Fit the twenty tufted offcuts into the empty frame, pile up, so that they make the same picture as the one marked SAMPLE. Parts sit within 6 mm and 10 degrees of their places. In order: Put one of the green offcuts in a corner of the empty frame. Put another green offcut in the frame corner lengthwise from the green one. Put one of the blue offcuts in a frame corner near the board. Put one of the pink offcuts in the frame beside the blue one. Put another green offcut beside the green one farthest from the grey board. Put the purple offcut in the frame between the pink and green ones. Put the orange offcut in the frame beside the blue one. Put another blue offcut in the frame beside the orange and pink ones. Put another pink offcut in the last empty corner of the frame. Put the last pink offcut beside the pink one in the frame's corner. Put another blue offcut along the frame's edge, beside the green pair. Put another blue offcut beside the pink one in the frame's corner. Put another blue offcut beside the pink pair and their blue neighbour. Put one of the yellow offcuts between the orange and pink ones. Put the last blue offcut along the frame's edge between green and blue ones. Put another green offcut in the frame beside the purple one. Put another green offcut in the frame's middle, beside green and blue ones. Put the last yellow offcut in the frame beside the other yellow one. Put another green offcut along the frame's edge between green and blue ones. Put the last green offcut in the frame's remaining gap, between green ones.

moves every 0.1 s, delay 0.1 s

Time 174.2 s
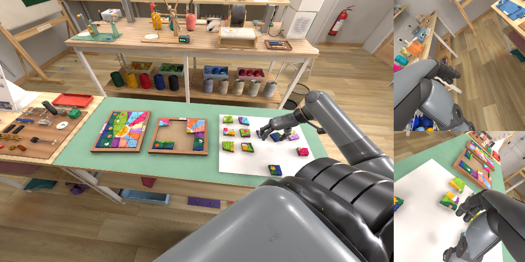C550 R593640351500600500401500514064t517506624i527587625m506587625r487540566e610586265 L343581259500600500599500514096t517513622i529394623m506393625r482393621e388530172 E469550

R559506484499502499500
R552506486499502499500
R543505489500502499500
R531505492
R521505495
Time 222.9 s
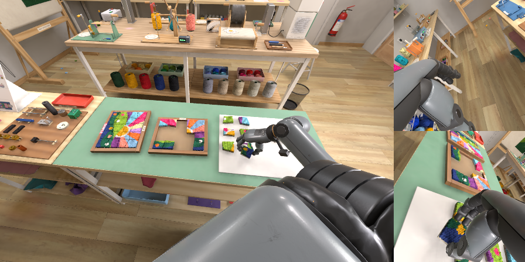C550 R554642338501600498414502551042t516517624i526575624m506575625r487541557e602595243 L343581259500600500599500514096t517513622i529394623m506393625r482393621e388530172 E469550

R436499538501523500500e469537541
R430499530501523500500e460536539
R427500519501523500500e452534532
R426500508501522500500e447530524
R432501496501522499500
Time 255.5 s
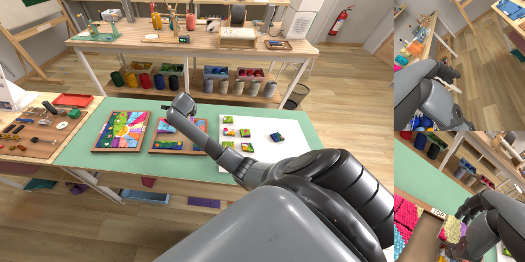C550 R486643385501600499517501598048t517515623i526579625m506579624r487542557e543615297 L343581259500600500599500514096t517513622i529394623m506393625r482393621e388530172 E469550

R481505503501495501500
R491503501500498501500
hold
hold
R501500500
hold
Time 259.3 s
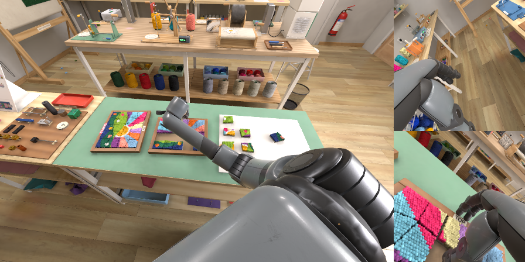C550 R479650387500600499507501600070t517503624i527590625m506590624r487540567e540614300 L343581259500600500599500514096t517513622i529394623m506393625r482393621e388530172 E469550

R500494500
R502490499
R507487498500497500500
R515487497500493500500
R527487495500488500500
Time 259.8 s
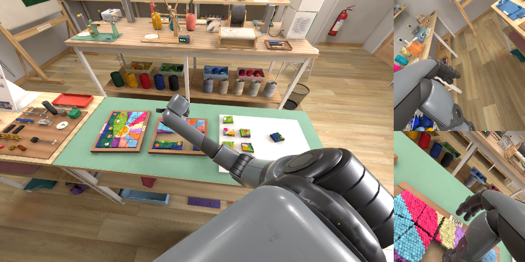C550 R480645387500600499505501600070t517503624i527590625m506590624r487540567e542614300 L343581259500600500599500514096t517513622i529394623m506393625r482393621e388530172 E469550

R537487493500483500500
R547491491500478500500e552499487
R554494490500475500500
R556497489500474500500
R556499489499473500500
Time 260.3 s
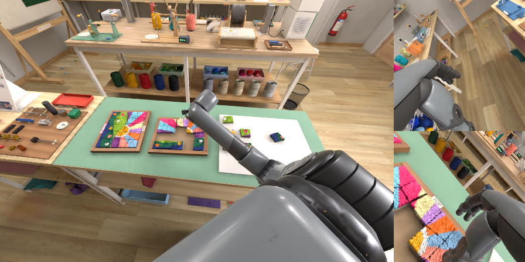C550 R502640383501600500470501595070t517503624i527590625m506590624r487540567e565614293 L343581259500600500599500514096t517513622i529394623m506393625r482393621e388530172 E469550

R556500489499473500500
R556500490499474500500
R557500490499474500500
R556500490500474501500
R556500489500474501500e525479490
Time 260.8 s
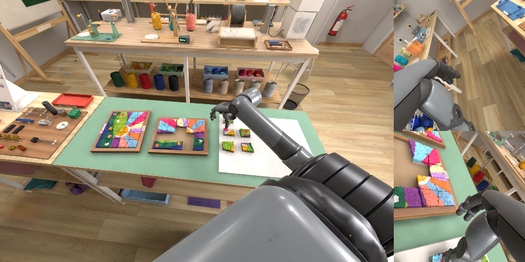C550 R533640377501600499427501568070t517503624i527590625m506590624r487540567e592602284 L343581259500600500599500514096t517513622i529394623m506393625r482393621e388530172 E469550

R557500489499474500500e518482495
R557501490499474499500e513484500
R557503490499474500500
R557505490499473500500
R557506489499473499500
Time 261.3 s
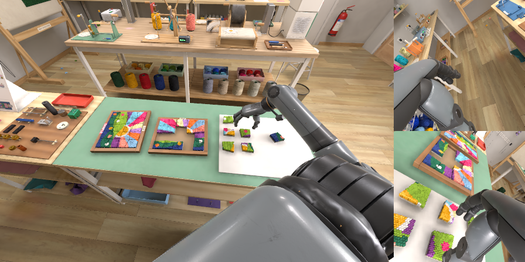C550 R564640371500600500403500525070t517503624i527590625m506590624r487540567e602592281 L343581259500600500599500514096t517513622i529394623m506393625r482393621e388530172 E469550

R558506489499474499500
R556507489499475500500
R550507490499477500500
R542507492499481499500
R531507494499486498500
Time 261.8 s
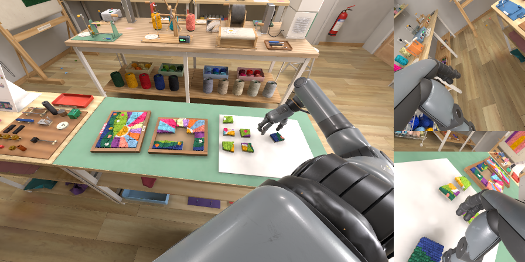C550 R594643365499600501403499476070t517503624i527590625m506590624r487540567e604585289 L343581259500600500599500514096t517513622i529394623m506393625r482393621e388530172 E469550

R520507495498491498500
R510504497499495499500
hold
hold
R500500500
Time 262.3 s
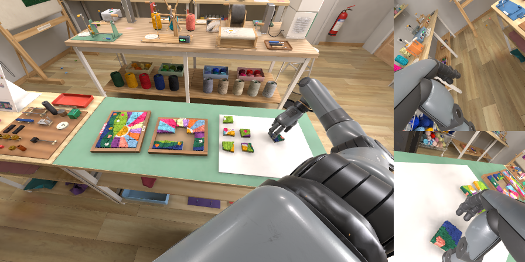C550 R604645363500600500408500461070t517503624i527590625m506590624r487540567e603582294 L343581259500600500599500514096t517513622i529394623m506393625r482393621e388530172 E469550

R500501500t500503500i500497500m500497500
R501507500499501499500t500504500i500499500m500498500
R502514500499502499500t500508500i500497500m500496500r500500498
R501515500t500501500i500499500m500499500r500499500
R500511500r500500501
R500506500r500500501
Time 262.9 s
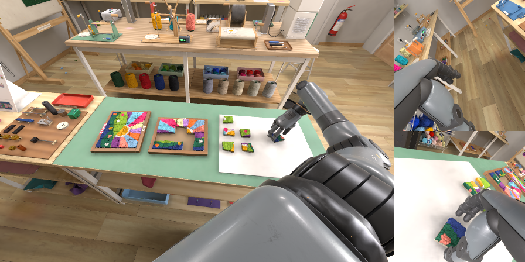C550 R604650363501600498407500463061t517509624i527587625m506586624r487540566e601584295 L343581259500600500599500514096t517513622i529394623m506393625r482393621e388530172 E469550

Rt500499500
hold
hold
Rt500506500i499495500m500494500
Rt500511500i499489500m500489500
Rt500512500i499488500m500488500
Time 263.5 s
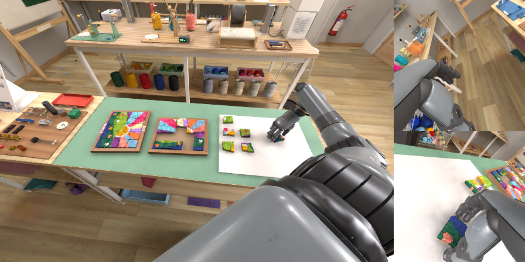C550 R604651363501600499407500463062t517508624i527586625m506586624r487540567e601584295 L343581259500600500599500514096t517513622i529394623m506393625r482393621e388530172 E469550

Rt500506500i499493500m500493500
Rt500502500i500500499m500501500r500500499
Rt501507499i500499499m500500499r500500497
Rt501511499i500498500m500498499
Rt501509499i500496500r500500497
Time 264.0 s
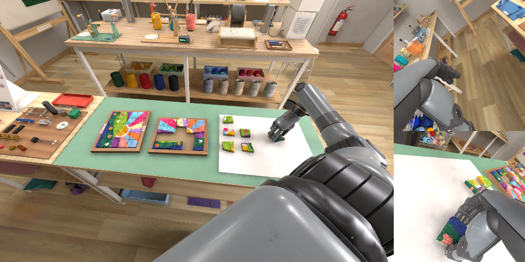C550 R604651363501600499407500463048t517514624i527579624m506579625r487540566e601584295 L343581259500600500599500514096t517513622i529394623m506393625r482393621e388530172 E469550

R500496500t501510499i499493500m500493499r500500497
R500490500r500500497
R496486499500499500500r500500497
R489485498500497500500r500500497e507494495
R479485498500493500500e509489495
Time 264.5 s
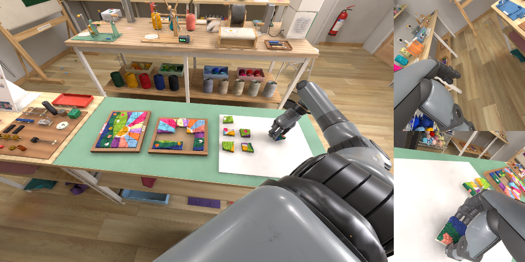C550 R603648363501600499407500462046t517515624i526579625m506578625r487540561e602583294 L343581259500600500599500514096t517513622i529394623m506393625r482393621e388530172 E469550

R468486497500490500500m500495499r500501498e507491496
R458490495499488501500e502498498
R449495494499485501500e500496503
R444499494500483500500t500511499r500501498e498495508
R443500493500483501500e493501511
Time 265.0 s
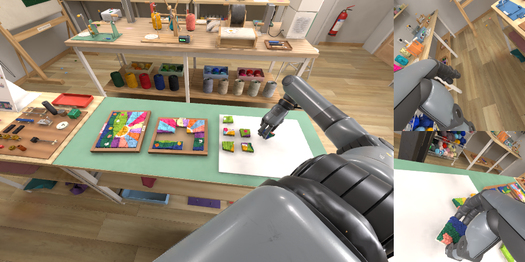C550 R584642361501600498417500444046t517515624i526579625m506578625r487541558e605579293 L343581259500600500599500514096t517513622i529394623m506393625r482393621e388530172 E469550

R442501493500483501500
R443500494500483501500
R443500494500483501500e485503521
R443500494500483501500e483500524
R444500494500483500500e477506523
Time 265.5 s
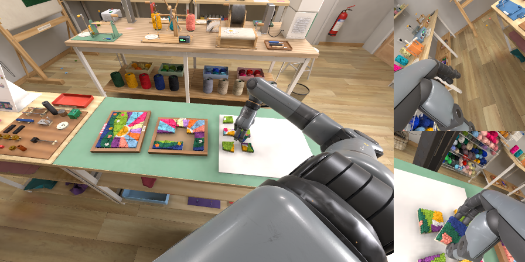C550 R552642357501600499440499420046t516515624i526579625m506578625r487542556e598581301 L343581259500600500599500514096t517513622i529394623m506393625r482393621e388530172 E469550

R443499494500483501500e474503526
R443500493500483501500e470503526
R444500493500483501500e467501527
R443500493500483501500e462502526
R443499494500483500500e458500526
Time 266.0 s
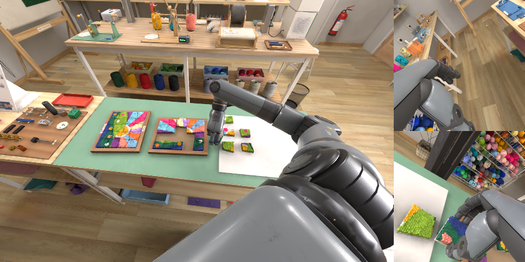C550 R520642353501600499470499405046t516515624i526579625m506578625r487542556e583583316 L343581259500600500599500514096t517513622i529394623m506393625r482393621e388530172 E469550

R447501494500484500500e458500522
R454503495500486501500t502511499r500501500e461497518
R465504496500489501500e468496513
R476504497501493501500e477499507
R486504498500496501500
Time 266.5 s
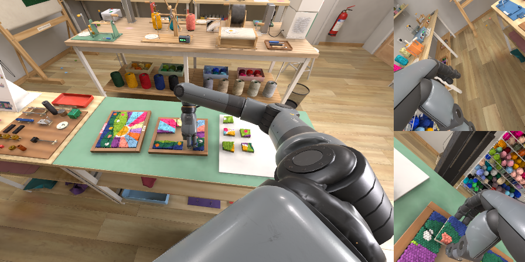C550 R494643351501600499498499400046t517515624i526579625m506578625r486543556e561582327 L343581259500600500599500514096t517513622i529394623m506393625r482393621e388530172 E469550

hold
hold
R500500500
hold
R498500500501501496500
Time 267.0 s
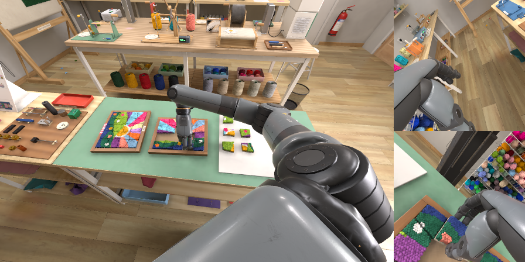C550 R490645350500600499502499400046t517515624i526579625m506578625r486543556e557583327 L343581259500600500599500514096t517513622i529394623m506393625r482393621e388530172 E469550

R496501499501502489500e484491508
R495502499501502488500e482489509
R497504501
R499505500
R498502499499500500500
